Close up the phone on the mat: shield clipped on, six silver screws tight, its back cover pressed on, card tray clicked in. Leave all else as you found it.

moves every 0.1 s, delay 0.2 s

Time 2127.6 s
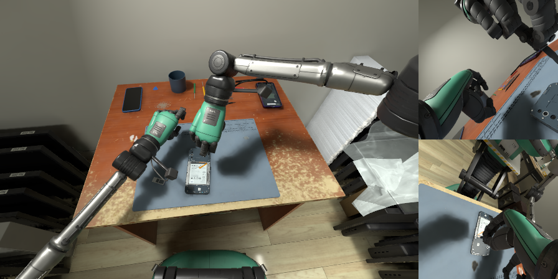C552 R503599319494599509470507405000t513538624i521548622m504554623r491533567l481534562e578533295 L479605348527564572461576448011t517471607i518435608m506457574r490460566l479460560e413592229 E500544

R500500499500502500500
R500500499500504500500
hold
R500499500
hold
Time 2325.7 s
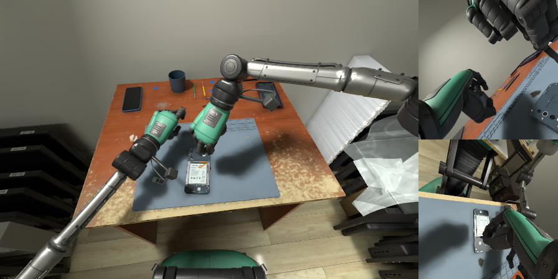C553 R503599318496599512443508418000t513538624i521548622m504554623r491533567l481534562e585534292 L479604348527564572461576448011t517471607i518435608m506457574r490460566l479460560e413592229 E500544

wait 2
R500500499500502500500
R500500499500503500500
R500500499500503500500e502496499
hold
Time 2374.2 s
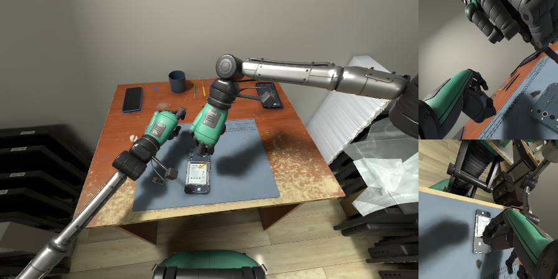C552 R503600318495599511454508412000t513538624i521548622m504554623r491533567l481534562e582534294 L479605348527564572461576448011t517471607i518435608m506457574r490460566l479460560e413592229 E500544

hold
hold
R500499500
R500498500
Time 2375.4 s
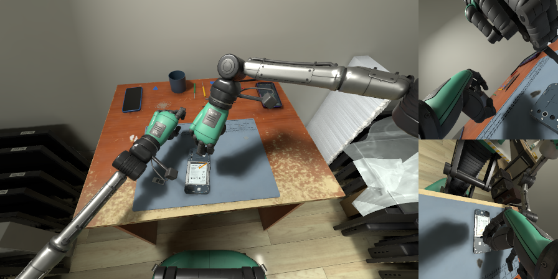C552 R503599318496599512449508414000t513538624i521548622m504554623r491533567l481534562e583534293 L479605348527564572461576448011t517471607i518435608m506457574r490460566l479460560e413592229 E500544

R500500500500503500500
R500500500500503500500
hold
hold
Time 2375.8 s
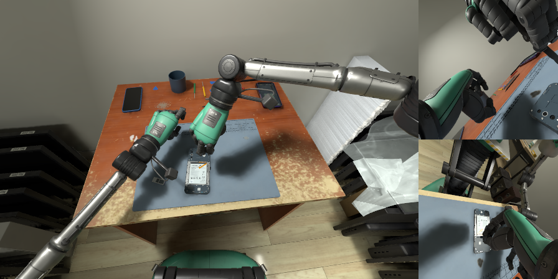C552 R503599318496599512446508416000t513538624i521548622m504554623r491533567l481534562e584534293 L479605348527564572461576448011t517471607i518435608m506457574r490460566l479460560e413592229 E500544

R500500500500502500500
R499500500500504500500
hold
R500499499
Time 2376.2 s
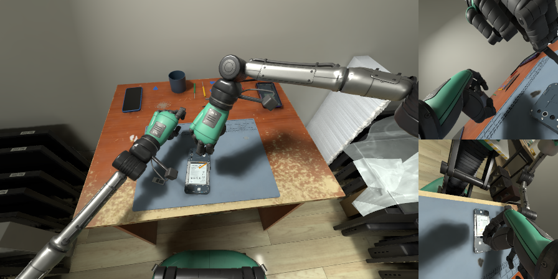C552 R503600318497599512445508417000t513538624i521548622m504554623r491533567l481534562e584534293 L479605348527564572461576448011t517471607i518435608m506457574r490460566l479460560e413592229 E500544

hold
hold
hold
R500500500
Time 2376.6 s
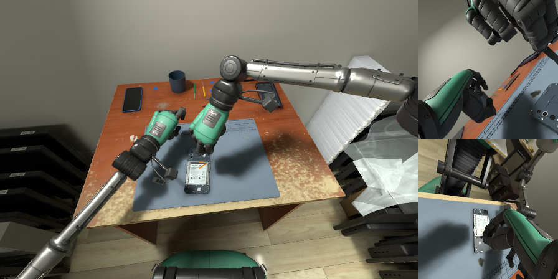C552 R503599318497599512443508418000t513538624i521548622m504554623r491533567l481534562e584534293 L479605348527564572461576448011t517471607i518435608m506457574r490460566l479460560e413592229 E500544

R500501500
hold
hold
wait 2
R501501500
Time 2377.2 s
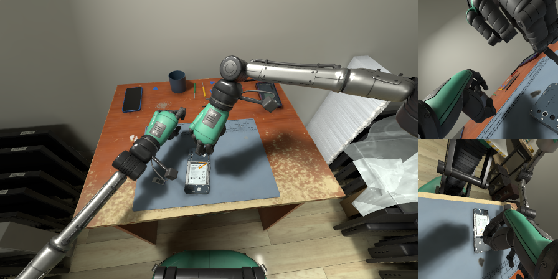C552 R503600318497599512443508418000t513538624i521548622m504554623r491533567l481534562e584534293 L479605348527564572461576448011t517471607i518435608m506457574r490460566l479460560e413592229 E500544

hold
hold
R501501500500504500500
R500501500499508500500
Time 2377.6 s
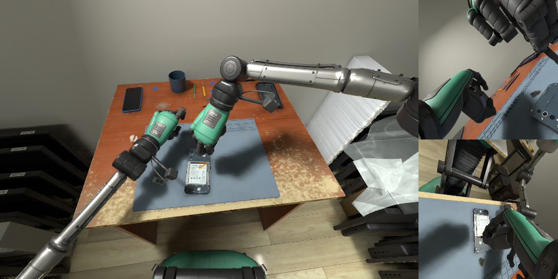C552 R503600318497599512443508418000t513538624i521548622m504554623r491533567l481534562e584534293 L479605348527564572461576448011t517471607i518435608m506457574r490460566l479460560e413592229 E500544

R500501499499511500500e507497497
R499501499500514500500
R499500500500515500500
R499501500500516500500
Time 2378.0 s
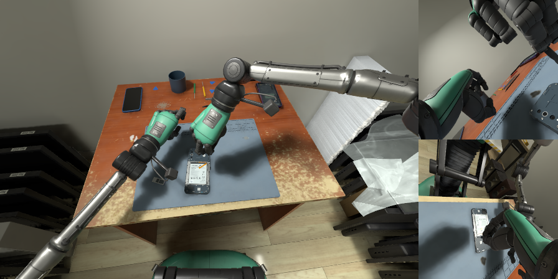C552 R503600318498599512432508427000t513538624i521548622m504554623r491533567l481534562e587533292 L479605348527564572461576448011t517471607i518435608m506457574r490460566l479460560e413592229 E500544

R499501500500516500500
R499501499500515500500
R499500499500513500500
R500500500499510500500
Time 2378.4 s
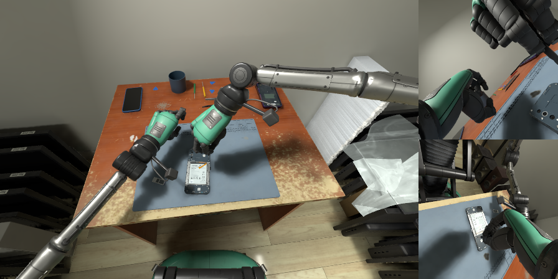C552 R503600318501599512418507443000t513538624i521548622m504554623r491533567l481534562e591533290 L479605348527564572461576448011t517471607i518435608m506457574r490460566l479460560e413592229 E500544

R500501501500506500500e503495499
hold
hold
hold
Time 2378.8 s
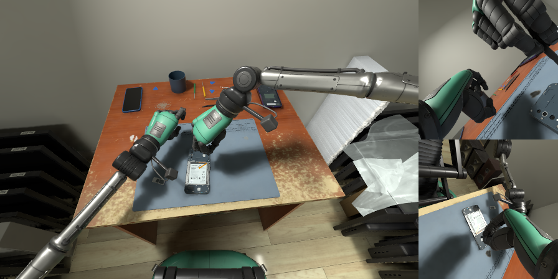C552 R502600318502599512413507451000t513538624i521548622m504554623r491533567l481534562e592531289 L479605348527564572461576448011t517471607i518435608m506457574r490460566l479460560e413592229 E500544

R500499500500501500500
R499498500
R499498500500498500500
R500497500500492500500
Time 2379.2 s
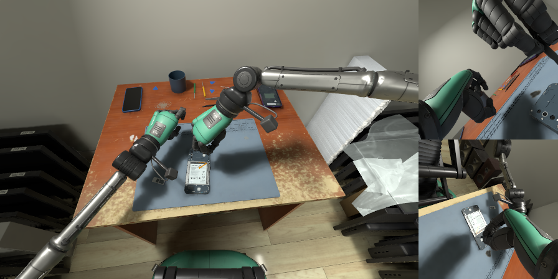C552 R502600318502599512413507452000t513538624i521548622m504554623r491533567l481534562e592531289 L479605348527564572461576448011t517471607i518435608m506457574r490460566l479460560e413592229 E500544

R501498500500481500500
R502499501501470500500
R502499502501458500500e473505512
R502499502501451500500
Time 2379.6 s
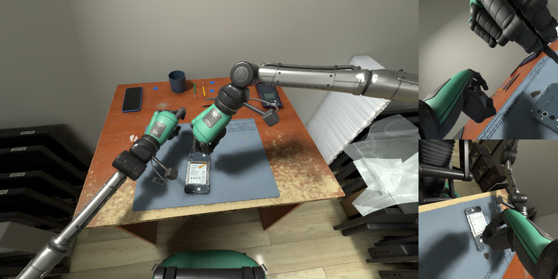C552 R503599318499599512426508433000t513538624i521548622m504554623r491533567l481534562e589533291 L479605348527564572461576448011t517471607i518435608m506457574r490460566l479460560e413592229 E500544

R501499503501453500500
R501500502500462500500e472499509
R501501501500480500500
R501501500500495500500
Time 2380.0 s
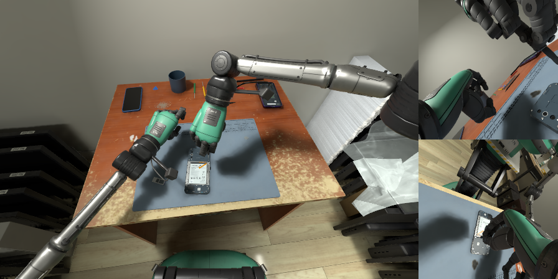C552 R503599319491599510479508403000t513538624i521548622m504554623r491533567l481534562e577534295 L479605348527564572461576448011t517471607i518435608m506457574r490460566l479460560e413592229 E500544

R500501499500504499500
R500500499500507499500
hold
hold
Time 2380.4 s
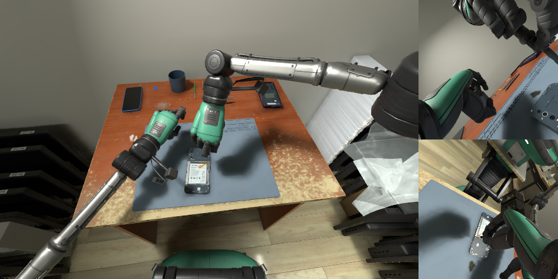C553 R503599319492599510480508402000t513538624i521548622m504554623r491533567l481534562e576533296 L479604348527564572461576448011t517471607i518435608m506457574r490460566l479460560e413592229 E500544

hold
R500500500500502500500
R500500499500504500500
hold
hold
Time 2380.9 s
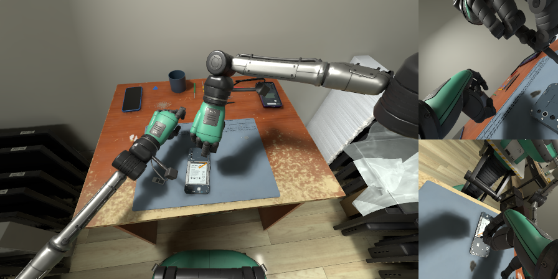C553 R503599319492599510476508403000t513538624i521548622m504554623r491533567l481534562e577533295 L479604348527564572461576448011t517471607i518435608m506457574r490460566l479460560e413592229 E500544

hold
R500500500500502500500
R500500500500504500500
hold
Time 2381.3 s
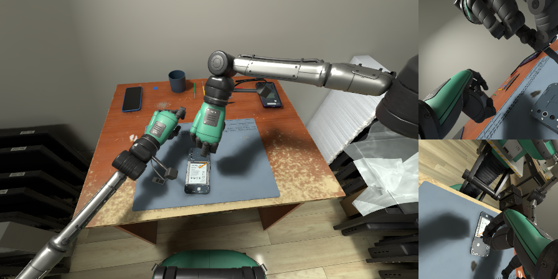C553 R503599319493599510474508404000t513538624i521548622m504554623r491533567l481534562e577533295 L479604348527564572461576448011t517471607i518435608m506457574r490460566l479460560e413592229 E500544

hold
R500500500
R500501500
hold
hold
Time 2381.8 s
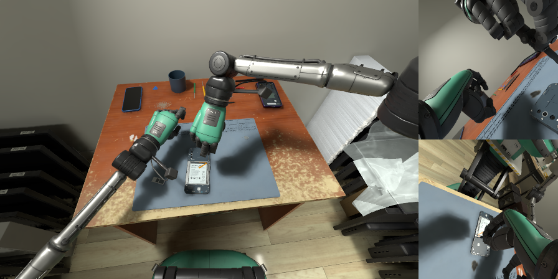C553 R503599319493599510471508405000t513538624i521548622m504554623r491533567l481534562e578534295 L479604348527564572461576448011t517471607i518435608m506457574r490460566l479460560e413592229 E500544

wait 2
R500501500
R501501500
R501501500500501500500
R501501500500504500500
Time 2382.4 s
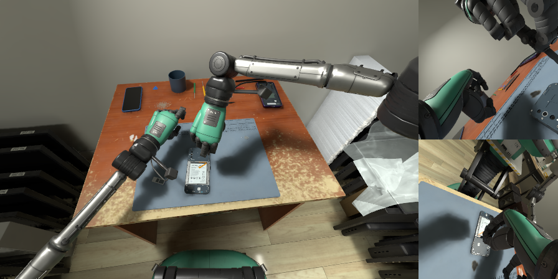C552 R503600319493599510471508405000t513538624i521548622m504554623r491533567l481534562e578534295 L479604348527564572461576448011t517471607i518435608m506457574r490460566l479460560e413592229 E500544

R500501500500507500500
R500501499500511500500
R499501499500514500500
R499501499500516500500e511497496
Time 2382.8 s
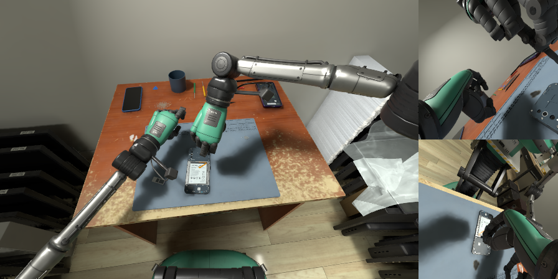C552 R503600319494599511461508408000t513538624i521548622m504554623r491533567l481534562e580534294 L479604348527564572461576448011t517471607i518435608m506457574r490460566l479460560e413592229 E500544

R499501499499516500500
R500500499499514500500
R500501499500510500500
R500501499500506500500
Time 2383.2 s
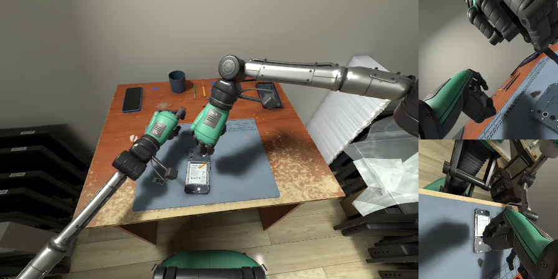C552 R503600318496599512445507417000t513538624i521548622m504554623r491533567l481534562e584534293 L479605348527564572461576448011t517471607i518435608m506457574r490460566l479460560e413592229 E500544

hold
hold
hold
R500501500500504500500
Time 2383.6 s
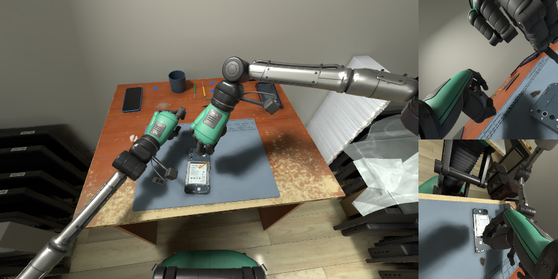C552 R503600318497599512440508420000t513538624i521548622m504554623r491533567l481534562e585534292 L479605348527564572461576448011t517471607i518435608m506457574r490460566l479460560e413592229 E500544

R500501500500509500500
R499501499500515499500
R499501498499518499500
R499500499499520500500e511495495
R499501499500520500500
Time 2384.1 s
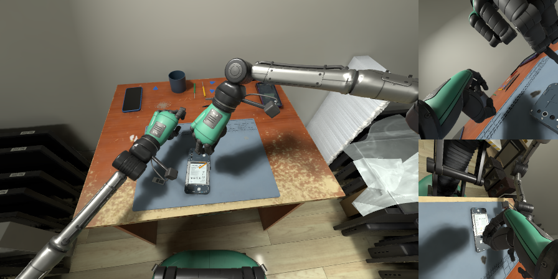C552 R503600318499599512429508430000t513538624i521548622m504554623r491533567l481534562e589533291 L479605348527564572461576448011t517471607i518435608m506457574r490460566l479460560e413592229 E500544

R499501500500520500500
R498501499499520500500
R498501499499520500500
R499501499500520500500e508491496
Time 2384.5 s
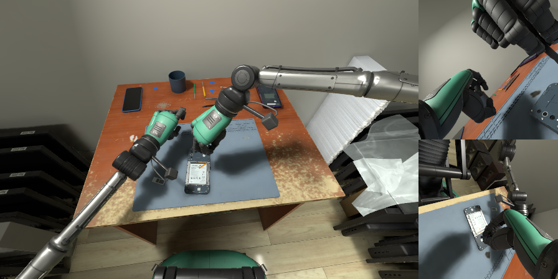C552 R503600318502599512413508452000t513538624i521548622m504554623r491533567l481534562e593531289 L479605348527564572461576448011t517471607i518435608m506457574r490460566l479460560e413592229 E500544

R499500500500520500500
R498501500500520500500
R498501500499520500500
R499500500500519500500
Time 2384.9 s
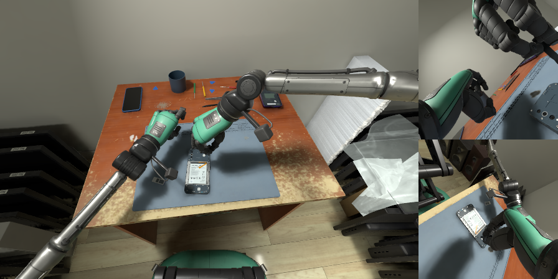C552 R502600317505599510403508477000t513538624i521548622m504554623r491533567l481534562e595528287 L479605348527564572461576448011t517471607i518435608m506457574r490460566l479460560e413592229 E500544

R499501500500516499500
R499501500500513499500e500490500
R499501499500508500500
hold
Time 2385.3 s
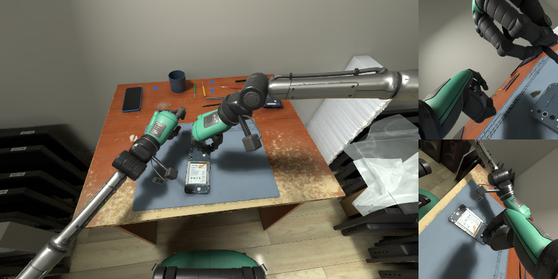C552 R501600317508599508400508502000t513538624i521548622m504554623r491533567l481534562e596524287 L479604348527564572461576448011t517471607i518435608m506457574r490460566l479460560e413592229 E500544

hold
hold
R500501500499504500500
R499501501499508500500
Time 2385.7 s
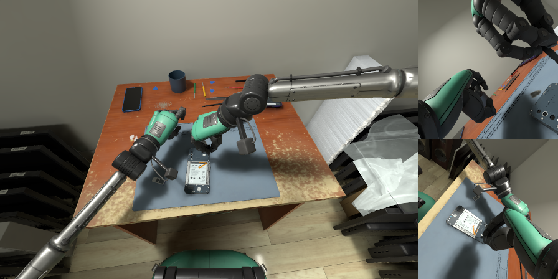C552 R501600317508599508401508507000t513538624i521548622m504554623r491533567l481534562e596523287 L479604348527564572461576448011t517471607i518435608m506457574r490460566l479460560e413592229 E500544

R499501501500513499500
R499501500500516499500
R499501500500518500500
R499501501499518500500
